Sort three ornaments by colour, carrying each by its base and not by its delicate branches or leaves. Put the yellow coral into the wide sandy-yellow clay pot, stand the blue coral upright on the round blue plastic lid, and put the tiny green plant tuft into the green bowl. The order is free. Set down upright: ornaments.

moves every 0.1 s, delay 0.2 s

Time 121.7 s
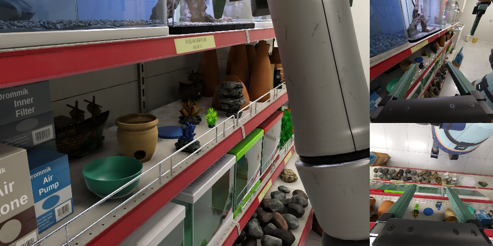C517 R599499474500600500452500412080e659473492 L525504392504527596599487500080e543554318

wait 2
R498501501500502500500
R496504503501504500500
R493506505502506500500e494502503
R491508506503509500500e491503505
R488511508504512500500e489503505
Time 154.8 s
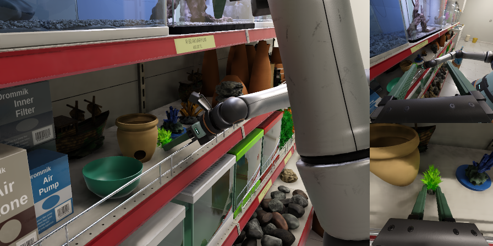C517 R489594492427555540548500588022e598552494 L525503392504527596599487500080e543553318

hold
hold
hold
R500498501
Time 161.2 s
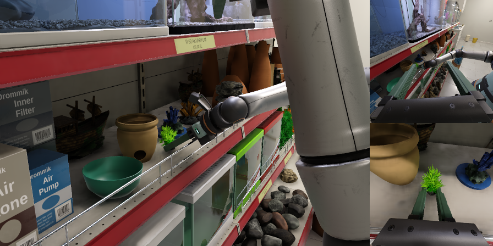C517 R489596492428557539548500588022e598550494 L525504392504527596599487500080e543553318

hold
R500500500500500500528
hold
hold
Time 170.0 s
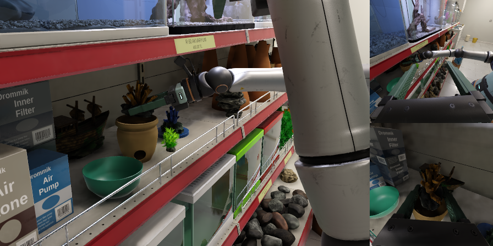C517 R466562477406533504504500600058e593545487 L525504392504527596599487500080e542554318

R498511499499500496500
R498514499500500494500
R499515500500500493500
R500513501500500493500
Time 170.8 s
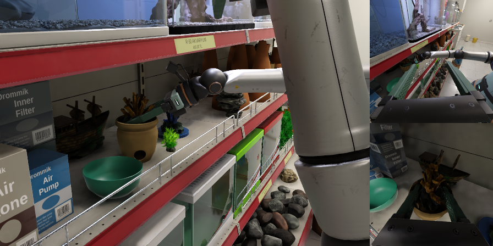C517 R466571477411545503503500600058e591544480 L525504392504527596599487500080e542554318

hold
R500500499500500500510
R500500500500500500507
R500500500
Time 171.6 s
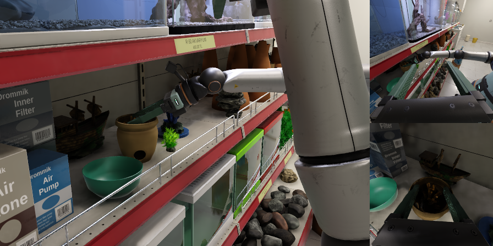C517 R466571477411546503503500600065e590544479 L525504392504527596599487500080e543554318

hold
hold
hold
hold
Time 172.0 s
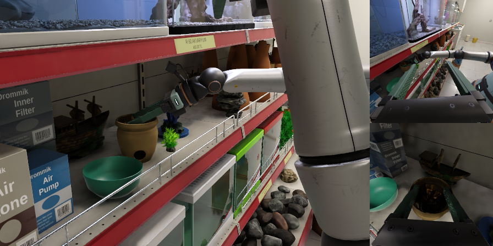C517 R466571477411546503503500600065e590544479 L525504392504527596599487500080e543554318

R504494500500500505500
R509489500500500510500
R517490500500499511500e518507539
R522491498500499511500e523511538
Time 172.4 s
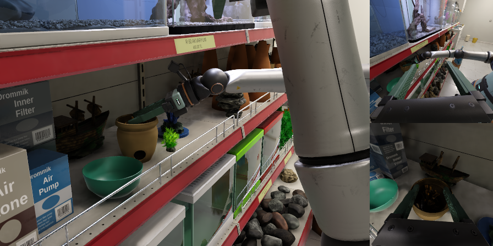C517 R468568477408539503504500600065e593545487 L525504392504527596599487500080e543554318

R526494499500500510500e523516533
R529497501500501507500
R536500504500501502500
R543503508500502498500
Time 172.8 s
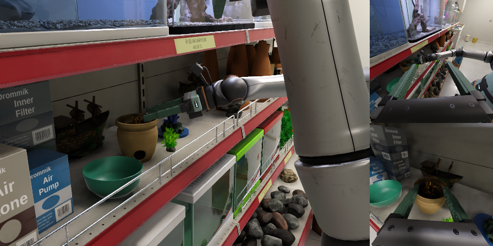C517 R479566477404526504504500600065e603552502 L525504392504527596599487500080e542554318

R547505515499503494500
R547505522499504491500
R545502528499505489500e532483527
R543501532499506488500e530480523
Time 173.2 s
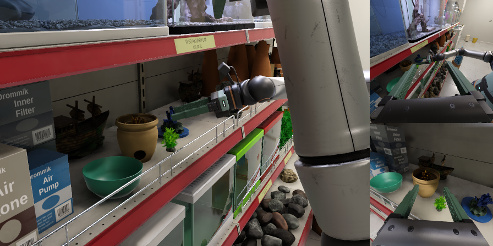C517 R499568484406533508509500600065e617553515 L525504392504527596599487500080e542554318

R539499535499506489500e531482520
R537498538498506490500e531484517
R536497541498507491500e532485515
R534496540499506492500
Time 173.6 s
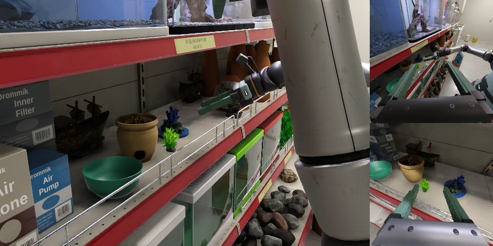C517 R514567497412546515517500599065e627547522 L525504392504527596599487500080e542554318

R531496538499506494500
R526496534499505495500
R520496526499504496500
R513497517499503498500
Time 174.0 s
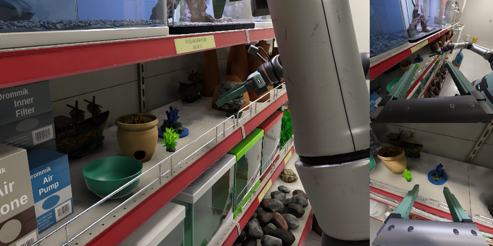C517 R530565516420556522526500596065e644542529 L525504392504527596599487500080e543554318

R506499509
hold
R500501500500500499500
hold
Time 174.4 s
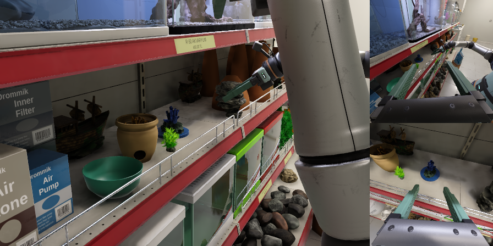C517 R533564521421557523529500596065e648541530 L525504392504527596599487500080e543554318

R500500500
L500501501500499500470
L501506508498496501500
L501511517495493503500
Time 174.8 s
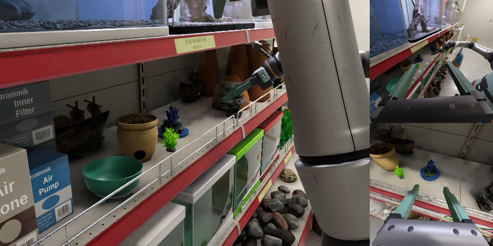C517 R533565520422558523529500596065e647541529 L525504393503527596599487500077e543554318

L502516525493490504500
L502520530491487504500
L502523533490486503500
L502524534491485502500
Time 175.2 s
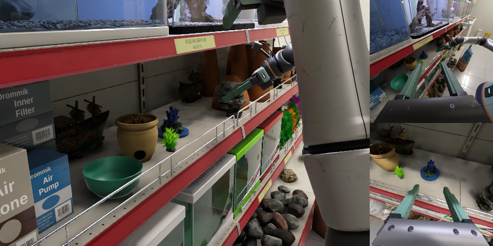C517 R533565520422558523529500596065e647541530 L526509401491535593599492513050e543553317

L502524535491484501500
L501524534491484500500e484488530
L501525535492484499500e483490538
L501525536493484499500
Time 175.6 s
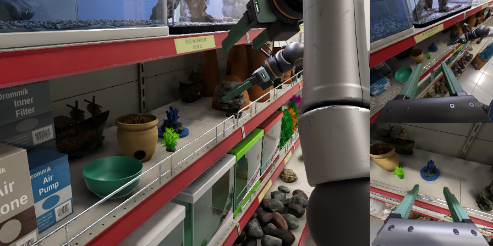C517 R533565520422558523529500596065e647541530 L526520416469548582593498536050e540548321

L500524535495483498500
L499525535496482497500
L497526536498482497500
L495527538499483497500
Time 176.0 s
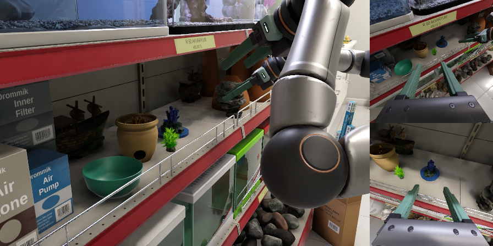C517 R533565520422558523529500596065e647541529 L526531431452556567582501558050e533544340

L493530539500484497500e501494542
L491531539500484499500e502489535
L488531538501486500500e504491533
L486531538501489501500
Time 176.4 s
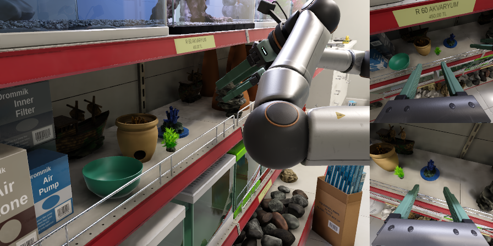C517 R533565520422558523529500596065e647541530 L523546450437560549562500579050e531540364

L484533537501491501500
L482533536502493501500e508505527
L480533535501494501500e508503523
L478534534500496500500e510508525
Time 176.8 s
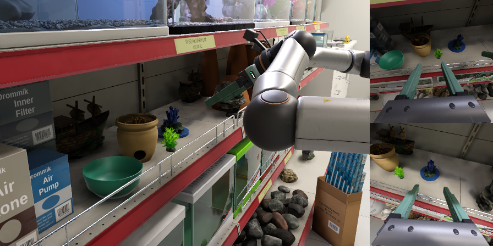C517 R533564520422558523529500596065e647540530 L516560466429558540549500587050e535541378

L476536533
L474536531499502498500
L474535527
L475532523500502498500e509504516
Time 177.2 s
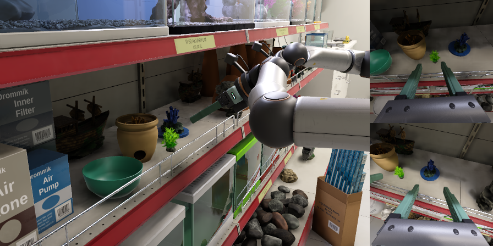C517 R533565520422558523529500596065e647541530 L506575481428559537546501589050e539546388

L479525517e507499512
L484516510500501499500
L491510504
L497503501
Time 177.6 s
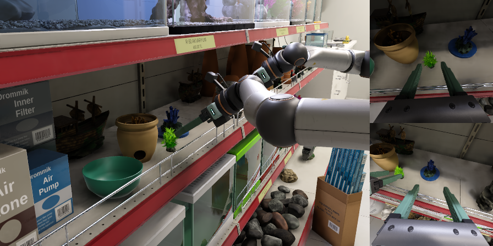C517 R533565520422558523529500596065e647541530 L498585488429560538547500588050e542547394

hold
hold
L493510502501500500496
L488520503501500501500
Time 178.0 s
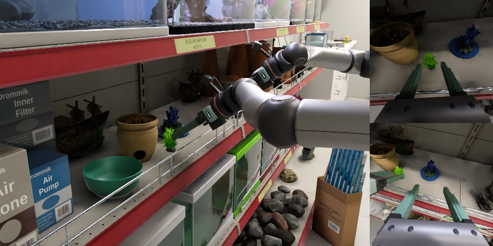C517 R533565520422558523529500596065e647541530 L497587488430560538548500588050e543547395

L487521503e504505505
L489515504e505500506
L490512505e506500507
L492510504
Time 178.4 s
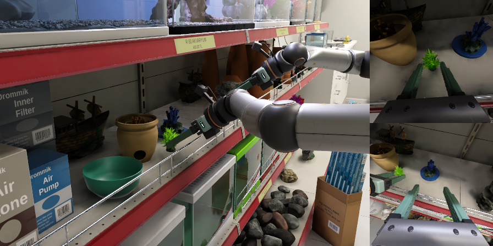C517 R533565520422558523529500596065e647541530 L491595490429559538548500588046e545550397

L495506502
hold
L500500500
hold
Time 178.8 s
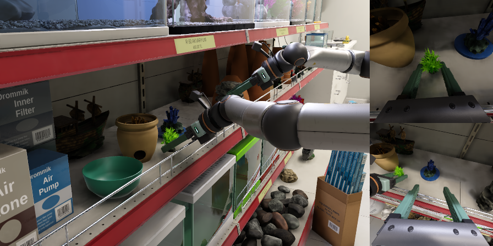C517 R533565520422558523529500596065e647541530 L489598491429559538548500588046e546550399

L499500500500500501497
L500501500500500501496
L500502500
L500502500
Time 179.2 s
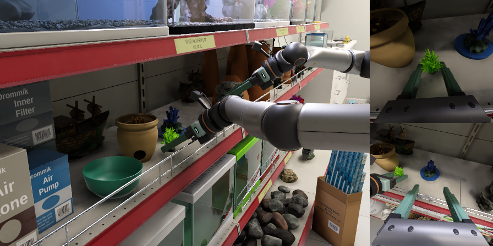C517 R533565520422558523529500596065e647541530 L489598491429559539548500588046e547551399

hold
hold
L500500500500500500497
hold
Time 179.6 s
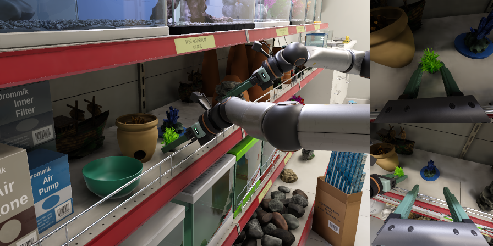C517 R533565520422558523529500596065e647541530 L489598491429559539548500588042e547551399

L500500500500500500497
hold
L500500500500500500497
hold
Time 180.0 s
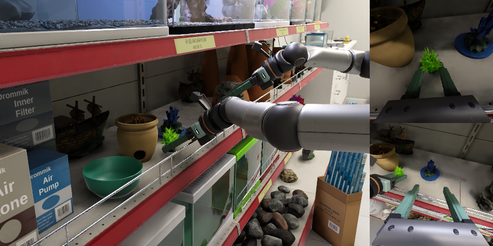C517 R533565520422558523529500596065e647541530 L489598491429559539548500588036e547551399

L500500500500500500497
hold
L500500500500500500497
L500498500
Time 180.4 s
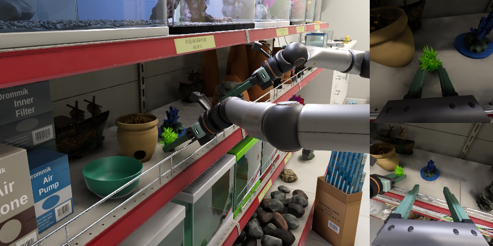C517 R533565520422558523529500596065e647541530 L489598491429559539548501588030e547551399

L502493498500500500497
L505487496
L510481492500500499497
L514475486
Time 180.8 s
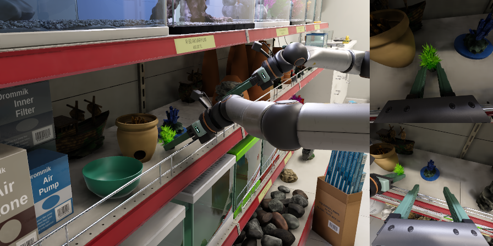C517 R533565520422558523529500596065e647541530 L490596490429559539548501588024e545549398

L516472475
L515473465
L505479457
L493484451499500499500
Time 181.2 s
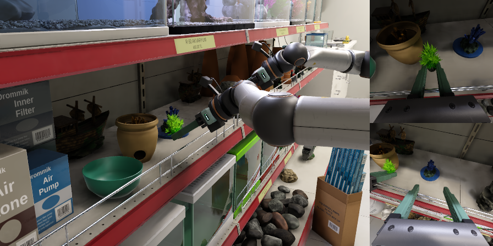C517 R533565520422558523529500596065e647541530 L497584480429559539548500588022e538544386

L483489450
L476492452
L471495455
L467497458e497496459
